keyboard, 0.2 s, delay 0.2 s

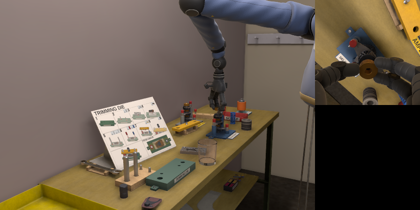R 325 433 1783, -1 100 3, -25 -3 97, 23, tips 0 -24 158, 15 21 160, -15 22 160. Base. Camera 573, -1 22 98, 100 3 0

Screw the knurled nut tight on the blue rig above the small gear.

> f2 x15
